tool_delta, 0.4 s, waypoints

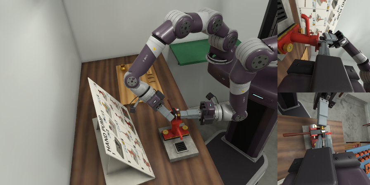R 74 659 593, 64 72 -28, 19 -50 -85, 12. L 131 661 602, -100 0 0, 0 -100 0, 0. Base. Camera 815, -5 66 75, 100 8 0

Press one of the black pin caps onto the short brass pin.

R504500504500500500488 L500500505 B500500500
